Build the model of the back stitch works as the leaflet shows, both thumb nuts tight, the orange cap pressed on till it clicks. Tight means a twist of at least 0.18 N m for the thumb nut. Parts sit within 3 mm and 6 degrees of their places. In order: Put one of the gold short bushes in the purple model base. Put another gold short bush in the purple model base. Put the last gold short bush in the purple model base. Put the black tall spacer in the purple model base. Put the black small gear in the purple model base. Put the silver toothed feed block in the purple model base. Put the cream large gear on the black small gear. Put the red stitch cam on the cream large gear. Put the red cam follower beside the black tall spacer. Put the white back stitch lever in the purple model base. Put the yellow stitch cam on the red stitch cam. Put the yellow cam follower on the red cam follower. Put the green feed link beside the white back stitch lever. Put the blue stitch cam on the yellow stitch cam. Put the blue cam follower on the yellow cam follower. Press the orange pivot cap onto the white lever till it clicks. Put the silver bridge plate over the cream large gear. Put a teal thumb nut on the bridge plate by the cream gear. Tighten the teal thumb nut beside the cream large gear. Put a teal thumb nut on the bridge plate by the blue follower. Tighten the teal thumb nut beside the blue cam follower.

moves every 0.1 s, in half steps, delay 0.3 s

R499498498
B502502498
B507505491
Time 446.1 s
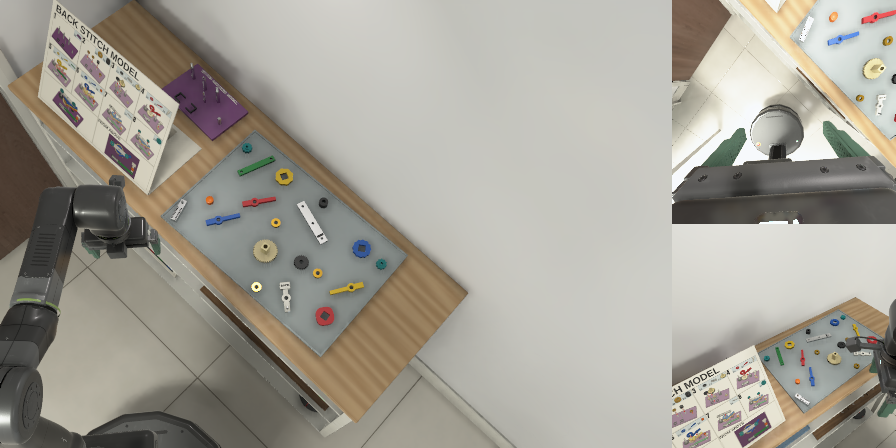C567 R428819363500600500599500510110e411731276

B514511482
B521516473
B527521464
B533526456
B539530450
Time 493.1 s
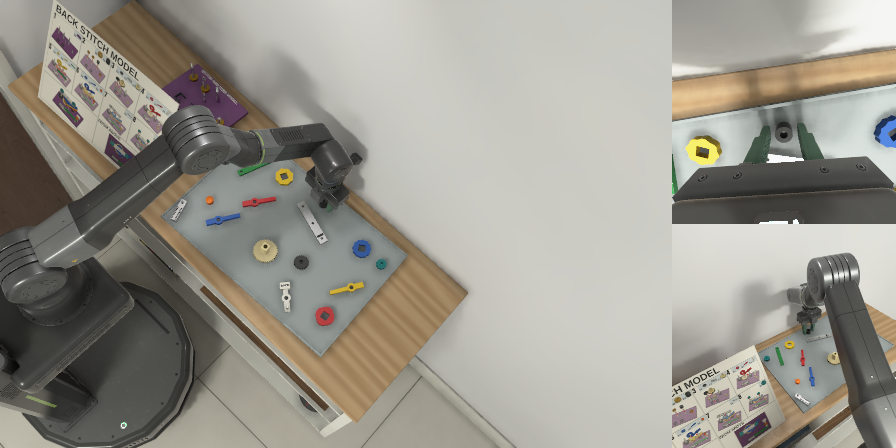C567 R536878422500600500571500429038e465763400

R497498500500500500500
hold
hold
hold
hold
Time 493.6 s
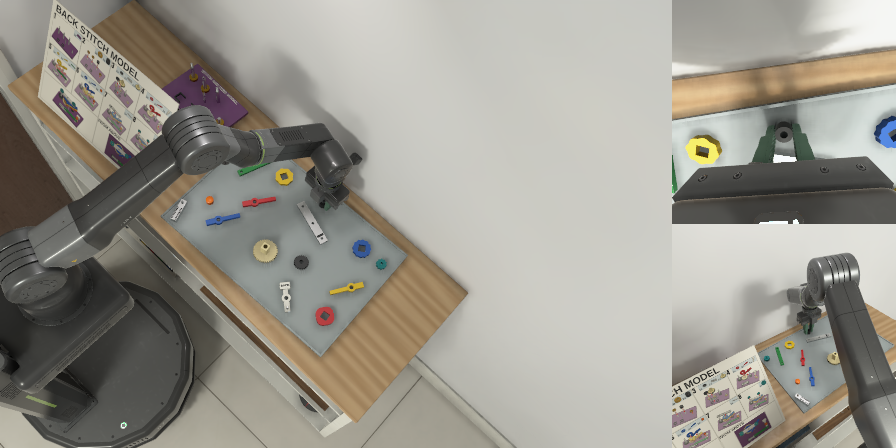C567 R536878422500600500571500430023e465763400

hold
R497484503
R491470508
R472458526
R450454546
R432460562
R425472569
R422478574
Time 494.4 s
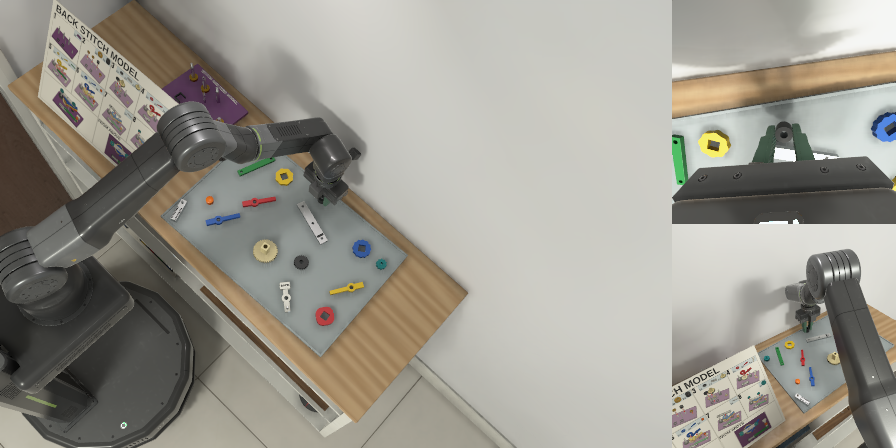C567 R533873424500600500571500429023e462759400

R421478577
R420478576
R420478576
R420480576
R422478574
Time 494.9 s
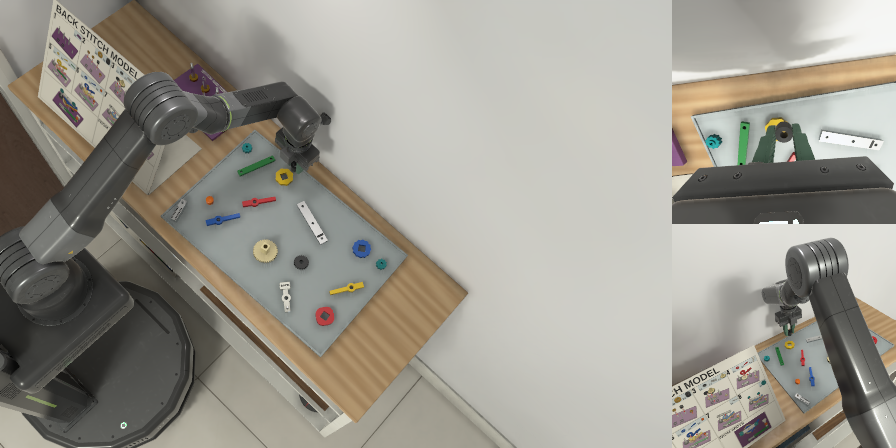C567 R514865443500600500571500429023e448750409

R420480573
R422480574
R422478574
R422478574
R422480574
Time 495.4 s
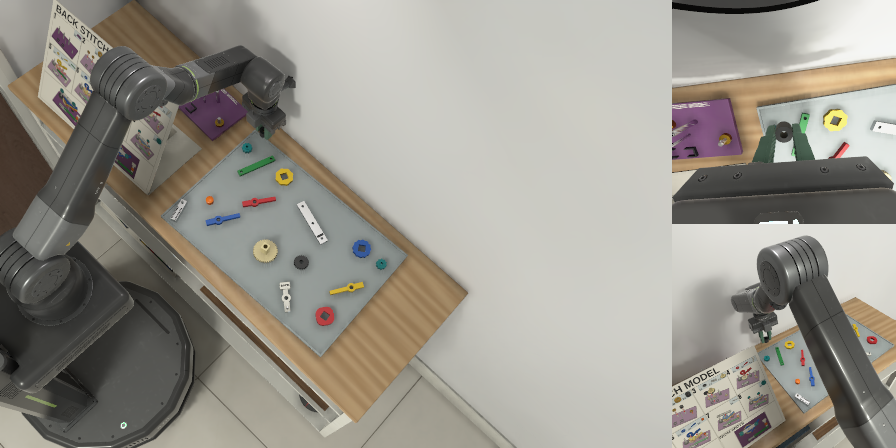C567 R493860464500600500571500429023e434746418

R423482573
R429488568
R438496559
R459510538
R479518519
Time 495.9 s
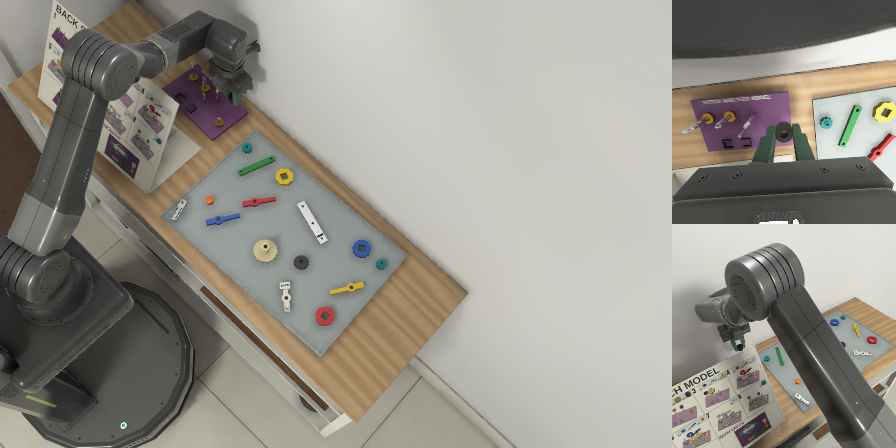C567 R472855485500600500571500429023e421745426

R493514504
R499504499
hold
hold
hold
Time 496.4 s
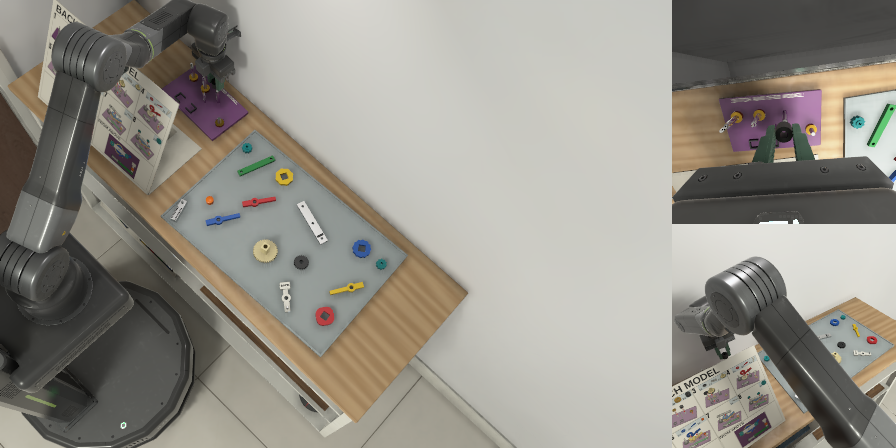C567 R462857495500600500571500430023e416748431

hold
R502498496
R503498494
hold
hold
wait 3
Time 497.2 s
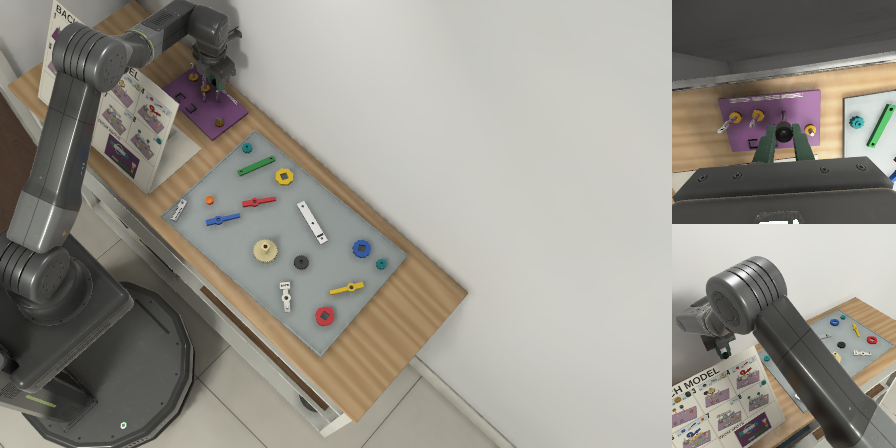C567 R463857494500600500571500430023e417748431

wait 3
R499502499
R499506499
R499514499
R500522497
R500528497
R500528497
R500516497
hold
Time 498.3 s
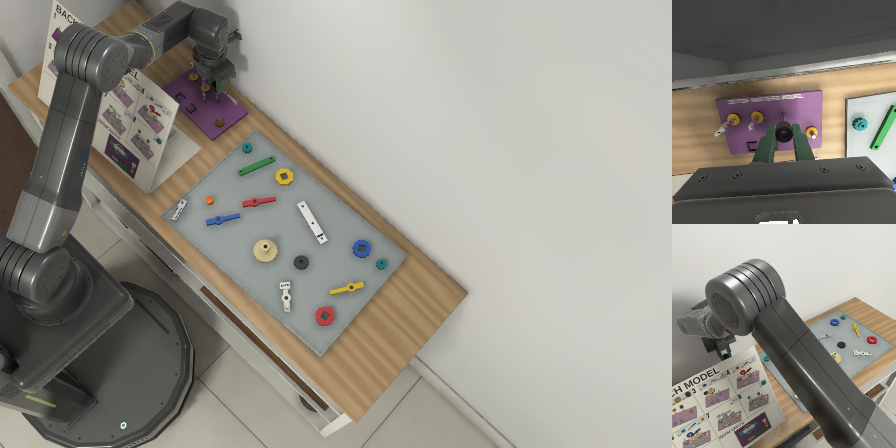C567 R463861495500600500571500430023e417750432

hold
R499512499
R499526499
R500542497
R500546497
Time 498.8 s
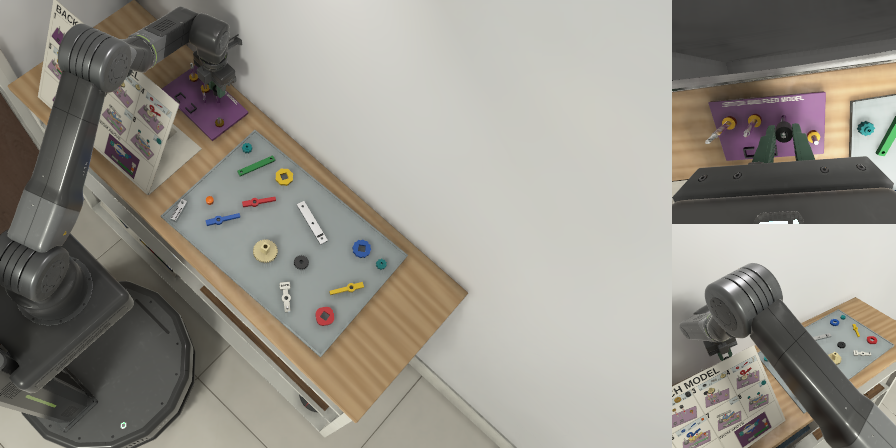C567 R463865494500600500571500430023e418752433

R500538497
R499522499500500500510
R499508499500500500509
R500502497
hold
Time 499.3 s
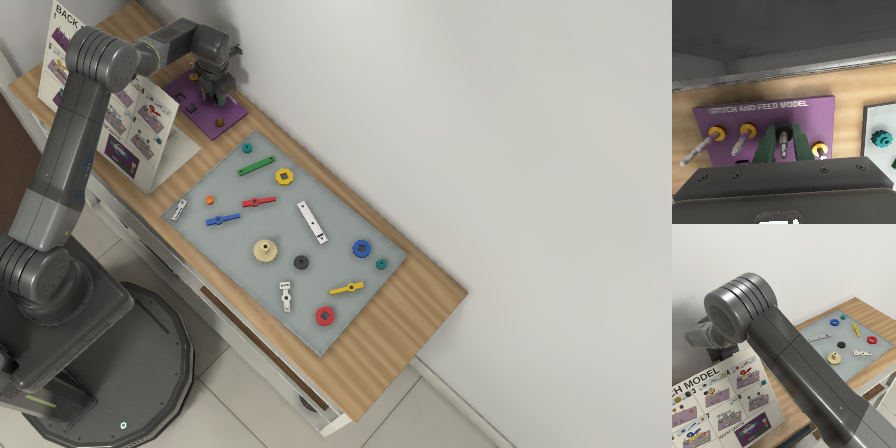C567 R463875494500600500571500430023e419758437

hold
hold
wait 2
R499484499
R499468499
R500446497
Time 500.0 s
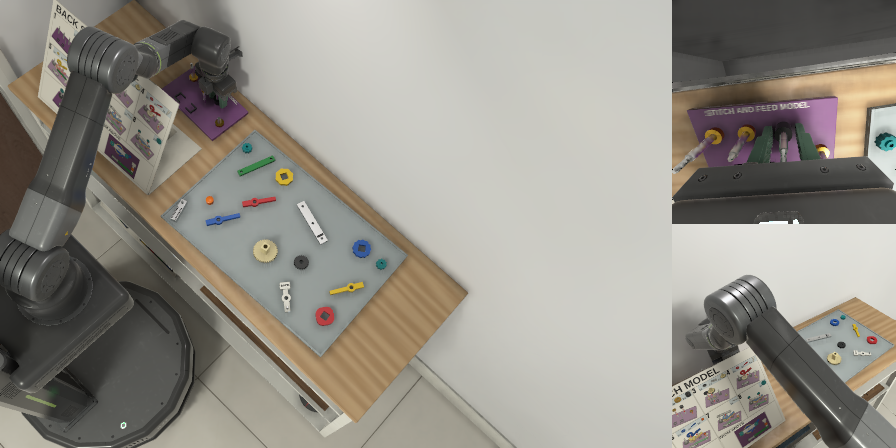C567 R463876494500600500571500430032e419758437

R500430497
R503420492
R508422482500498500519
R523444454
R537472428500498500500
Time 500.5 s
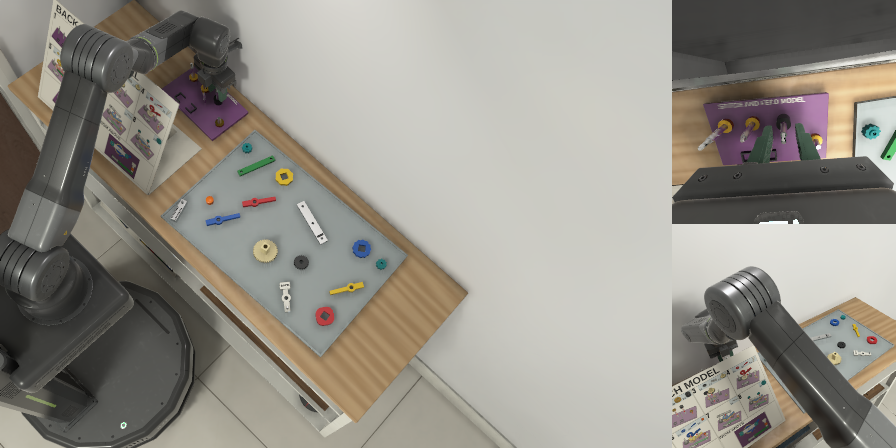C567 R463866494500600500571500430032e418753434

R546494411
R550506406500498500500
R550512406
R550512406
R548510404500498500500
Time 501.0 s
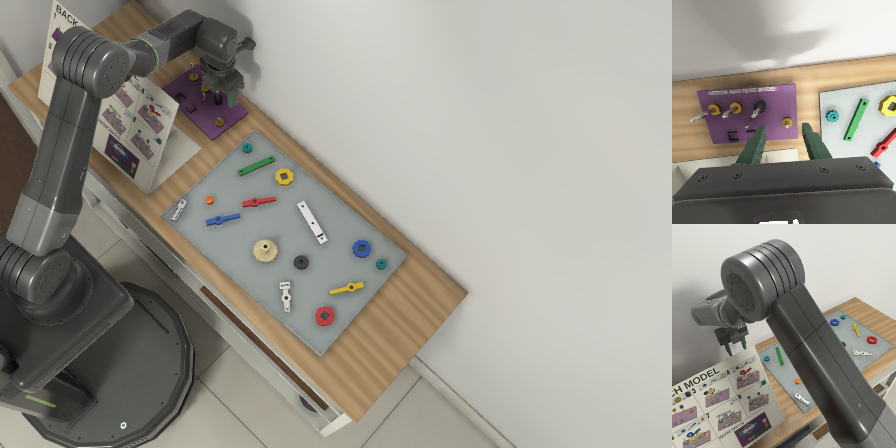C567 R470854481500600500572500431051e420742423

R548512405
R548512407
R548512407499498499500
R547512406
R547512406
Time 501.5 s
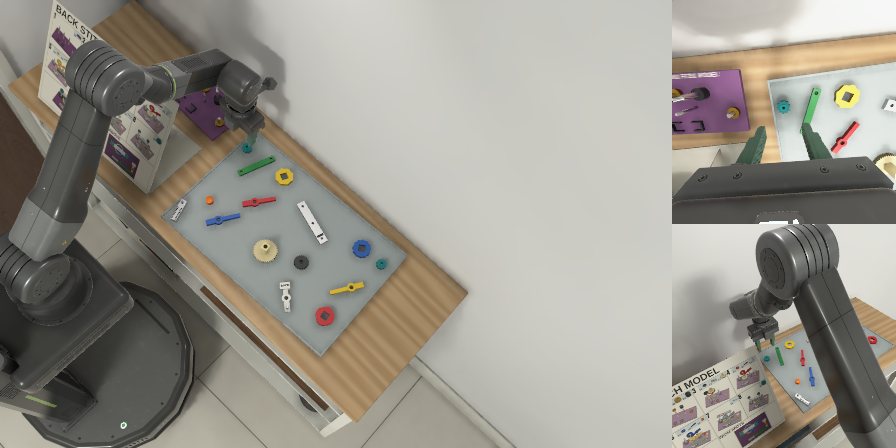C567 R483858455500600501573501432051e429737412

R550510406500498500500
R550510406
R547512406
R545512407499498499500
R545512407
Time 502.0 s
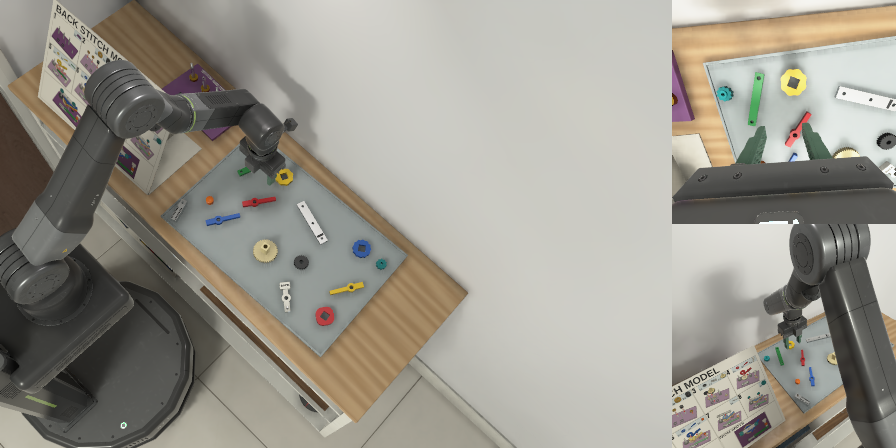C567 R497861430500600501574500433051e439736401

R547512406
R548512407
R547512409500498500500
R542514413
R538518420499498499500
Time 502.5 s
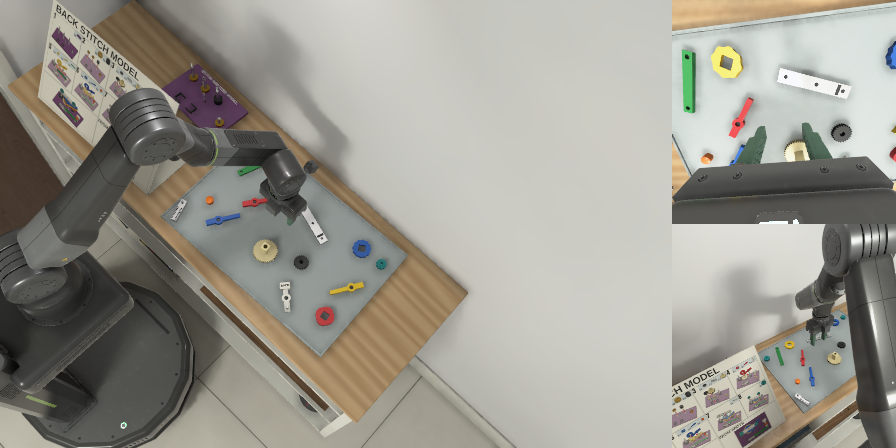C567 R510865404500600500575500434051e449738389

R530524440
R519526461
R508522482
R500512494
hold
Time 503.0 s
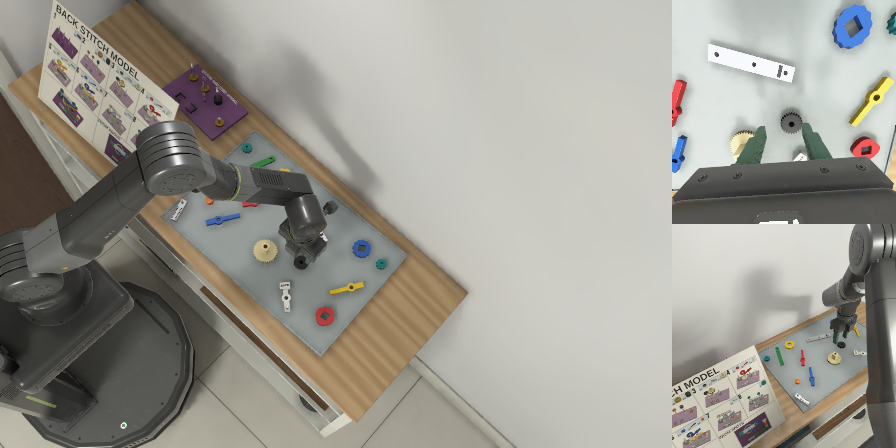C567 R521870382500600501576500435051e459743378

hold
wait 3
R497498503
hold
R496498501
hold
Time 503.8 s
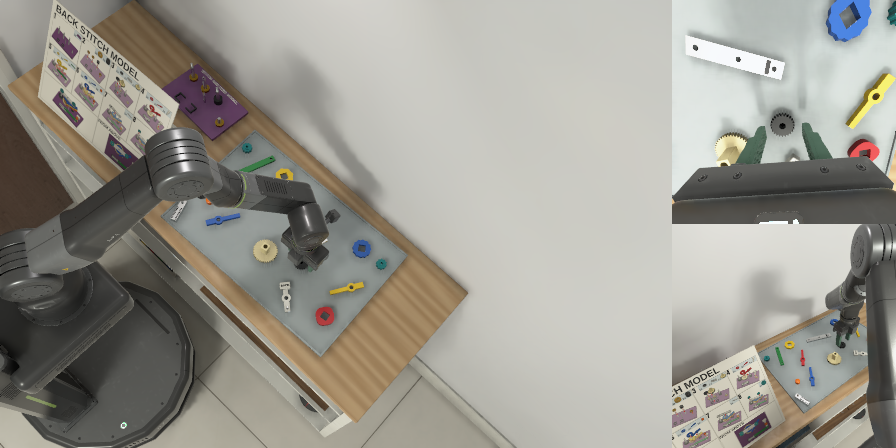C567 R522874380500600500576500435051e461745377

hold
R497508500500510500500
R497518500500518500500
R499524501500514500500
R499522501500506500500
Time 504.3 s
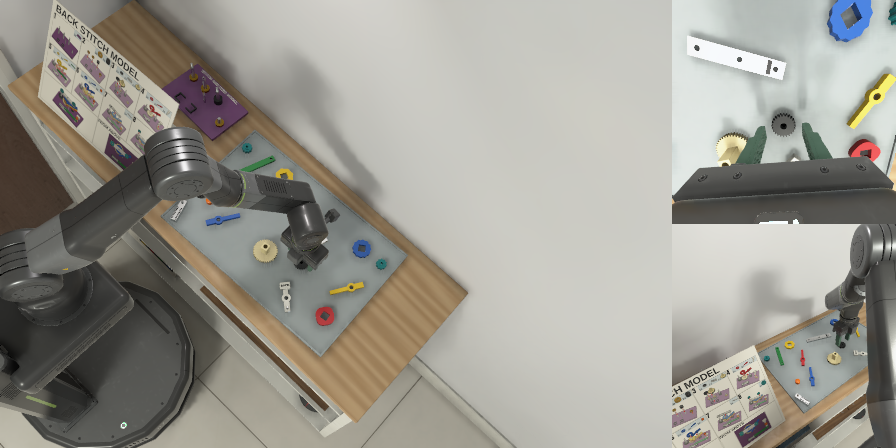C567 R522874380500600500576500434051e461745378

R496514501
hold
hold
R499496499500500500460
R499498499500500500460
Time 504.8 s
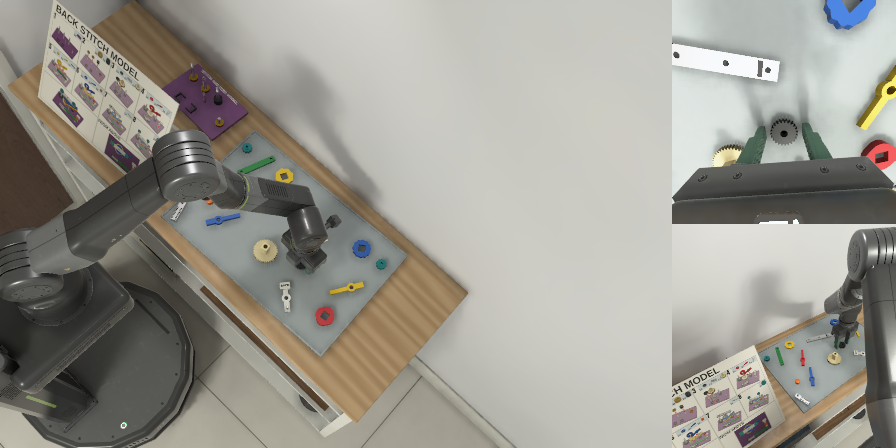C567 R522879380500600500570500428051e463748378

R497498500500500500460
hold
R497498500500500500460
R497498500500500500490
R497498500500500500490
R497498500500500500490
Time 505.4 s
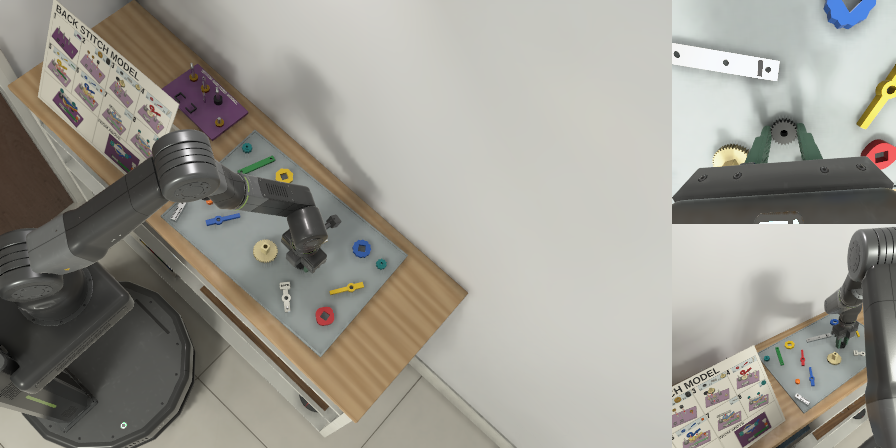C567 R522879380500600500570500428034e463748378

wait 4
R499484501
R497468506
R488450519
R478442539
R467450562
R458466579
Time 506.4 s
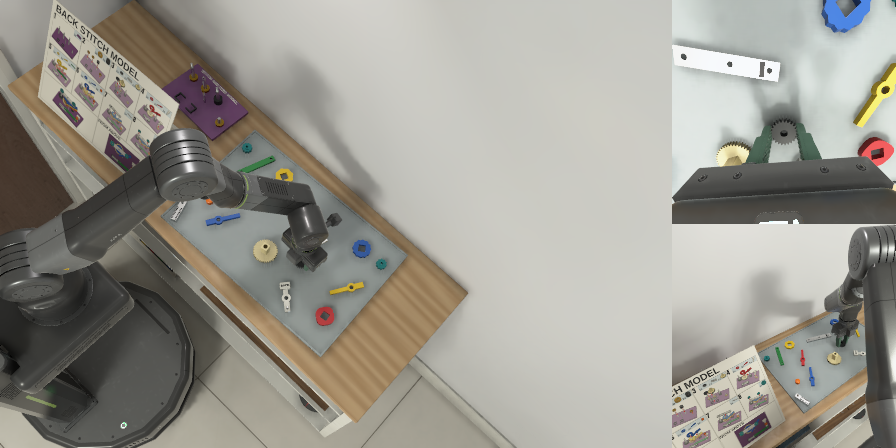C567 R522876381500600500570500428034e462746378

R452478590
R450484594
R450490594
R450490594
R450488594
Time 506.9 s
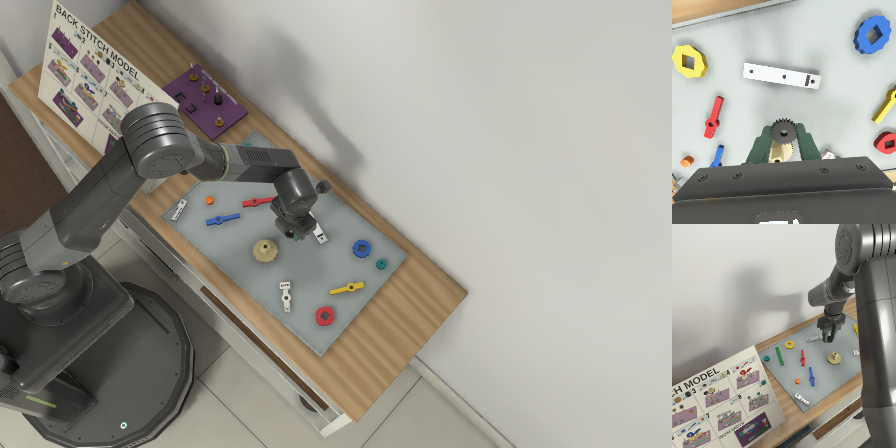C567 R513865398500600500570500428034e451738386

R450488594501498499500
R450490594
R450490594
R449490593
R448490591
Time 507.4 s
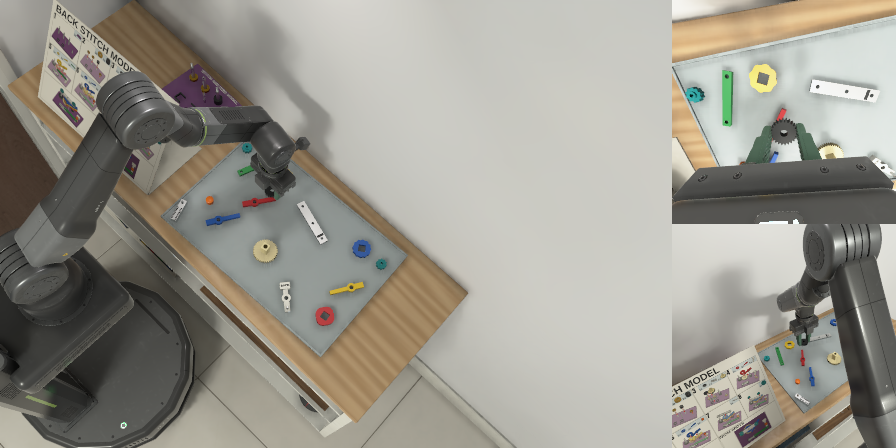C567 R500862424500600500570500429034e441737399

R448488591
R448488591
R446490592
R445490591
R445490588
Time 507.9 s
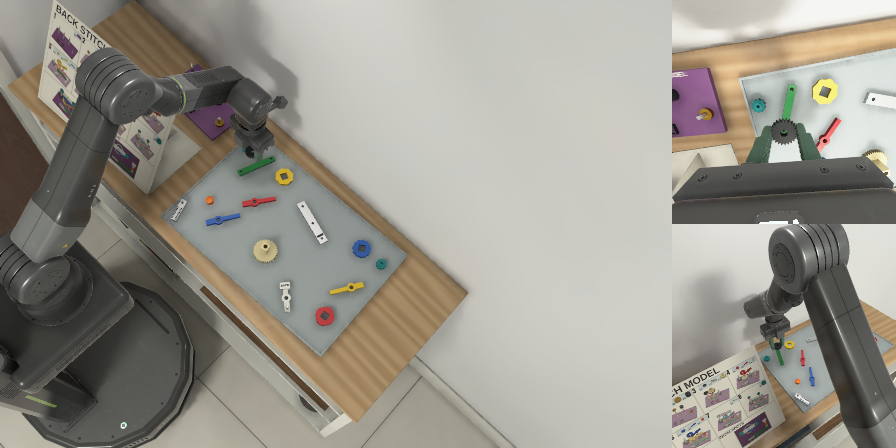C567 R487860450501600500570499429034e432738411

R444488587
R441488587
R440490585501498501500
R437490585
R434488582
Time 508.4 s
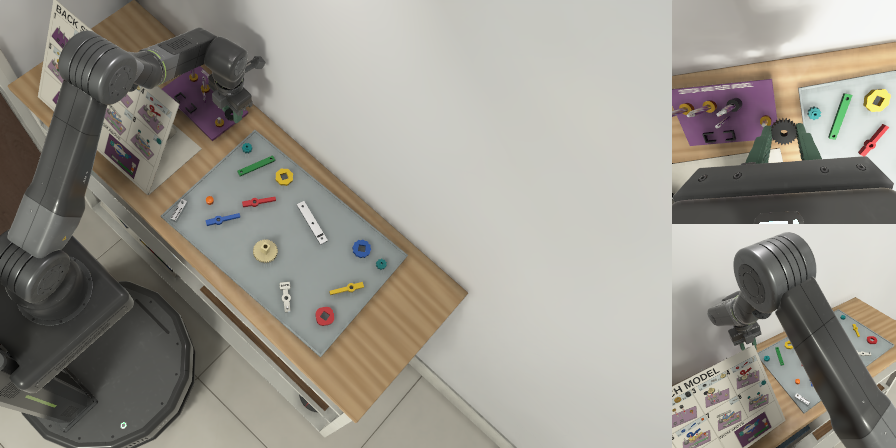C567 R473857475501600500570499429034e422741422

R434490579500500500500
R436492578
R440500571
R448506561
R467514538
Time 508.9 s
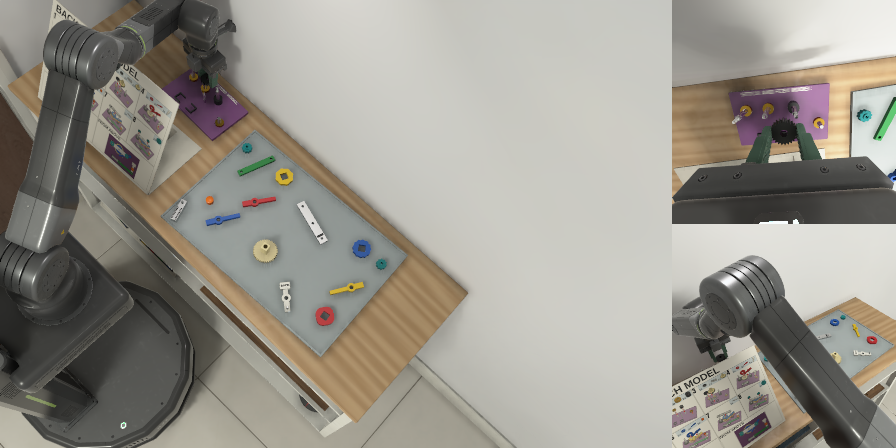C567 R455855499500600500571500429034e412748432

R485520516
R497512503
hold
R500498497
hold
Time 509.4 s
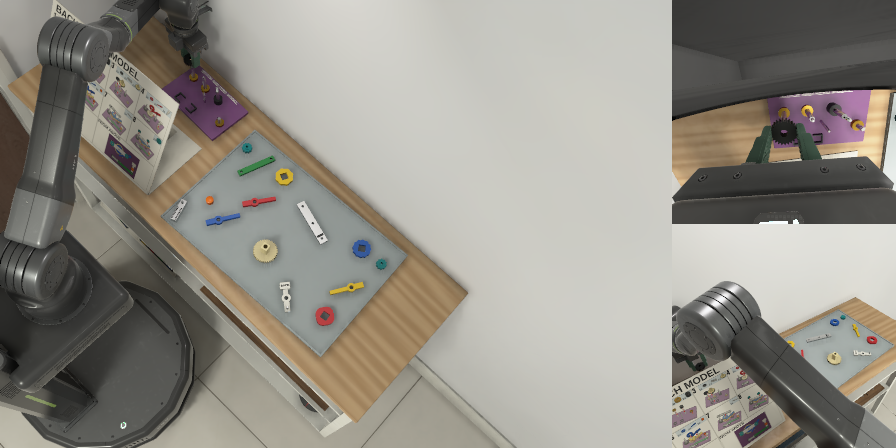C567 R444858513500600500571500429034e407755440

hold
hold
R502498496
R503498494
hold
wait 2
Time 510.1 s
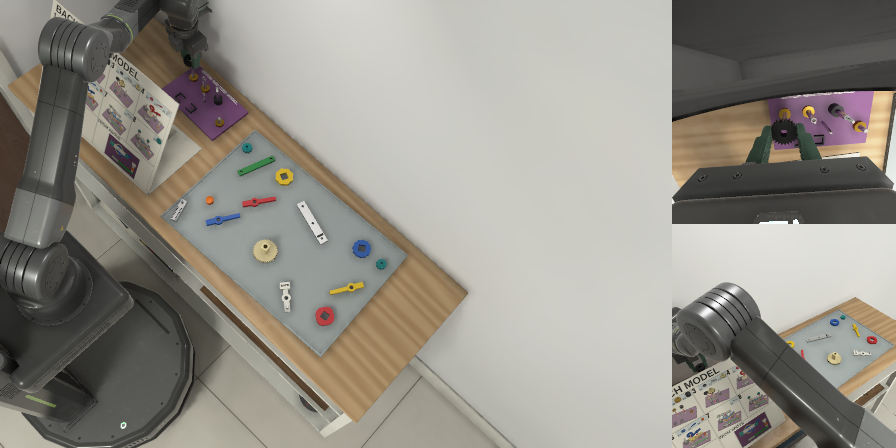C567 R444858513500600500571500429034e407756440

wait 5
R499500496
R499506496
R500514497
R500524497
R500528497
R500526497
R500514497
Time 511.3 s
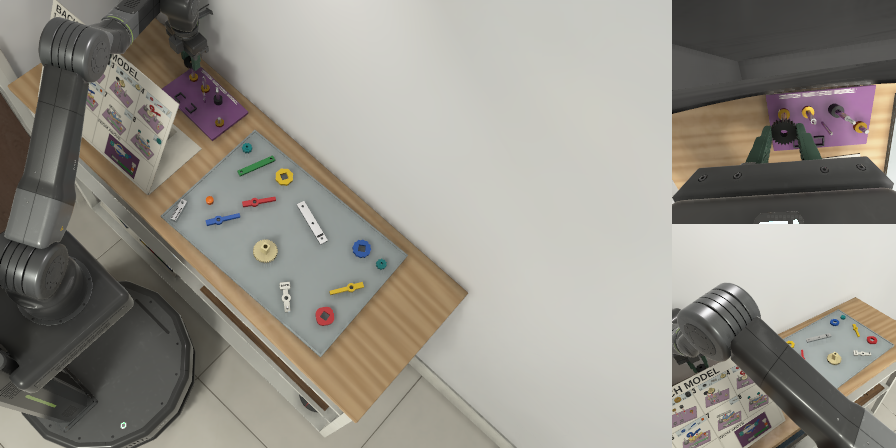C567 R444860512500600500571500429034e407756440

hold
hold
R500508497
R500522497
R500534497
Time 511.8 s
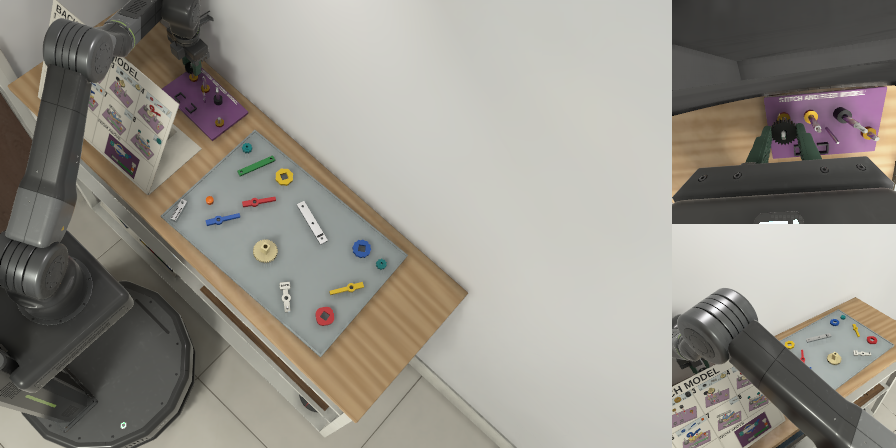C567 R444866512500600500571500429034e407759442

R500538497
R500532497
R500518497500498500511
R500506497
hold
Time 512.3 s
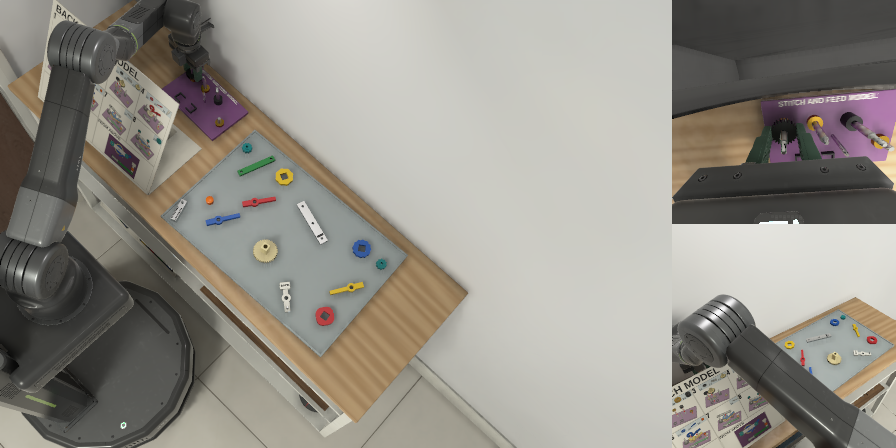C567 R444874512500600500571500429034e408763444

R500500497
hold
hold
hold
hold
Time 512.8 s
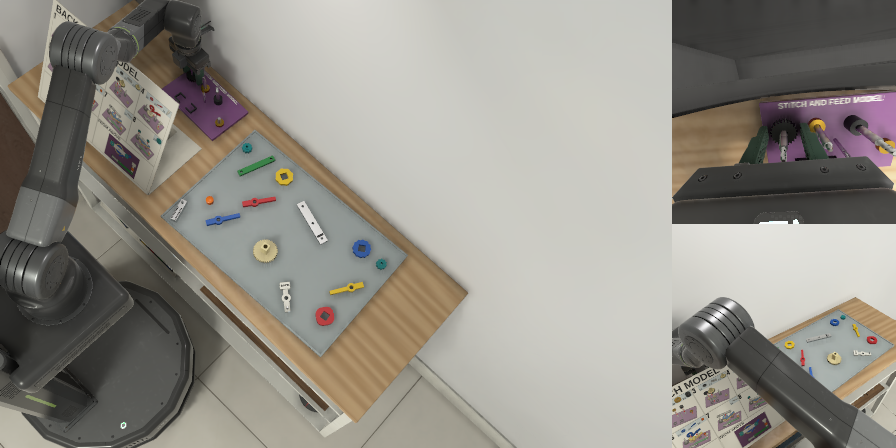C567 R444875512500600500571500430045e408764445

R500484497
R500466497
R500442497501498499500
R502424496500494500485
R509416486500492500500
R521424473500492500500
R543452450500492500500
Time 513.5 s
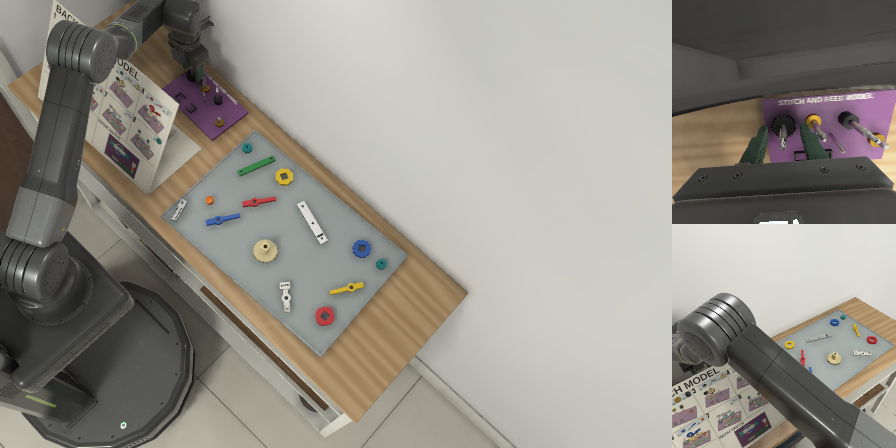C567 R445869512501600500572500430045e407760443

R563480426500492500500
R572498415500492500500
R569504413500492500500
R566508412500490500500
R564508409500490500500
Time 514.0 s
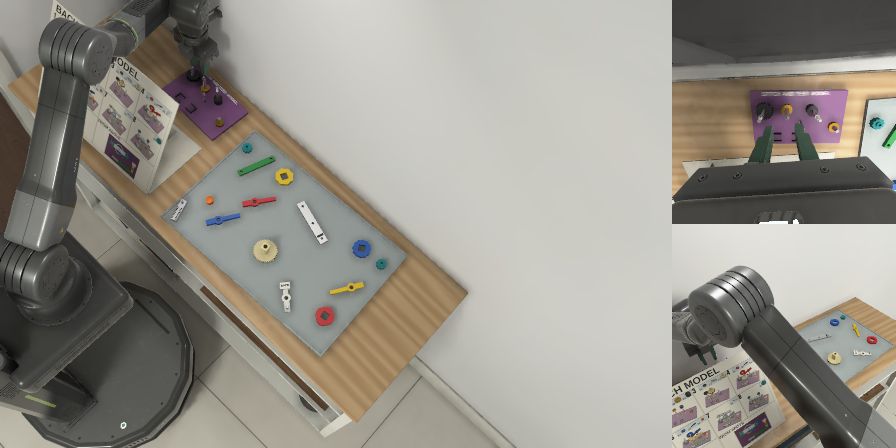C567 R453854502501600500577500436030e411748433

R558510404500492500500
R554508402500492500500
R546508399499490499500
R536510397499490499500
R520512392500490500500
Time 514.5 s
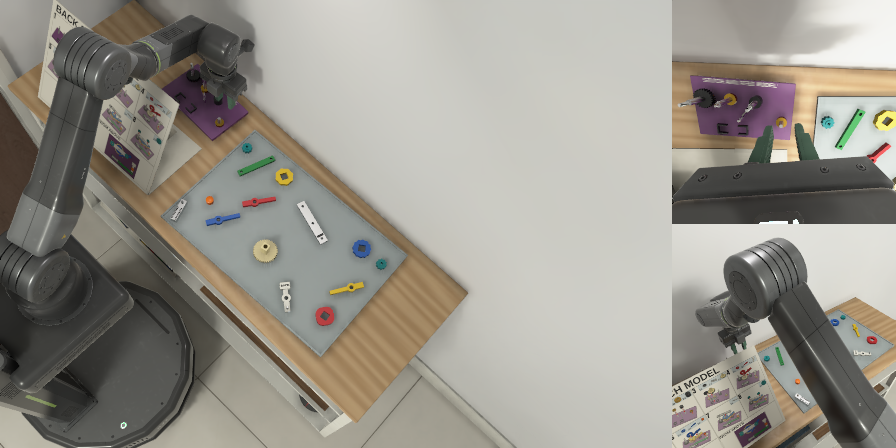C567 R471856478500600501582500443030e421741422

R504510391500492500500
R481510393499492499500
R458510400497490500500
R437510411499490501500
R423508421500490500500
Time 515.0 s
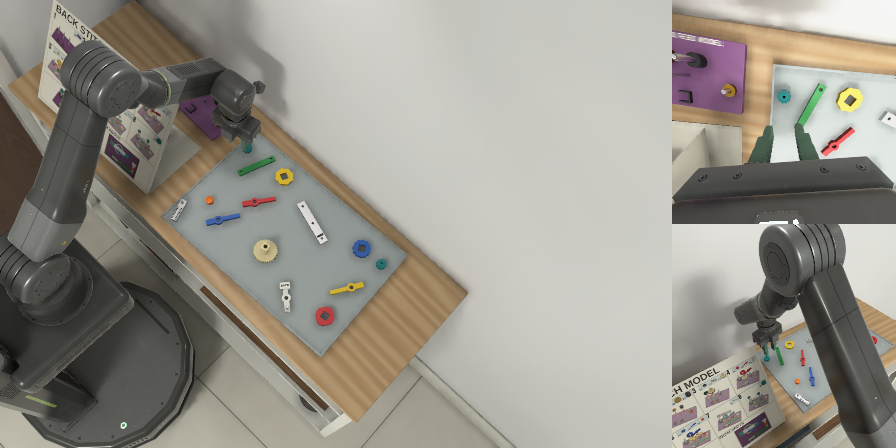C567 R479859450500600501587500450030e427734410

R417508427499492499500
R414508430499492499500
R418510431500492500500
R425514436499492501500
R443522452499492501500
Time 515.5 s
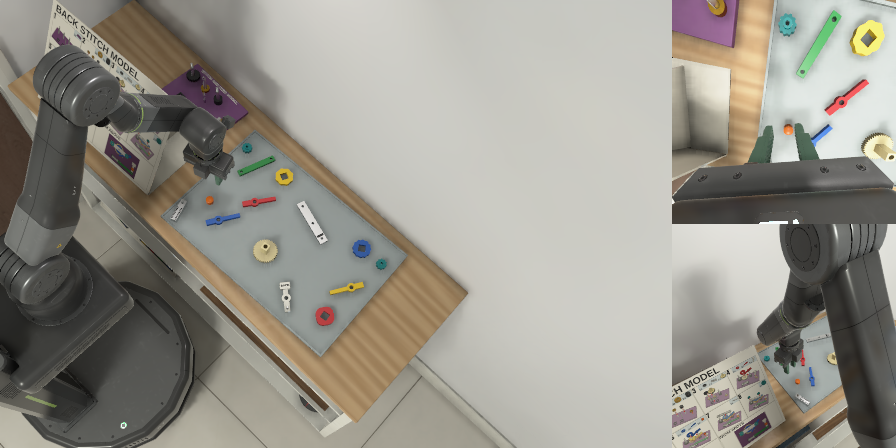C567 R462862426500600500591500458030e420725400

R460526468
R480522484
R495514494
hold
R500502500
